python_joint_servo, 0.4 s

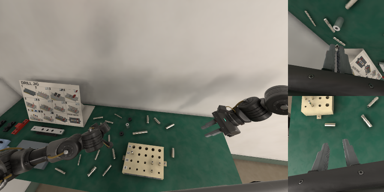R joints 90 81 -107 127 -52 15 -133, 349 -330 210, 0 58 -82, 100 0 0, 30. L joints 35 42 -77 129 2 -95 -72, 462 223 118, 66 16 -73, -46 86 -23, 7. Torso joints 849. Base. Camera 129 -5 725, 68 -5 -73, -8 -100 0
right.servo_j([1.575, 1.406, -1.860, 2.221, -0.900, 0.263, -2.321])
right.gripper.move(0.030)
left.servo_j([0.613, 0.734, -1.346, 2.245, 0.036, -1.660, -1.258])
left.gripper.move(0.007)
torso.move(0.849)
base.move(0.000, 0.000, 0.000)

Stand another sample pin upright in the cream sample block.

left.servo_j([0.421, 0.519, -1.176, 2.445, 0.437, -1.850, -1.420])
left.gripper.move(0.000)
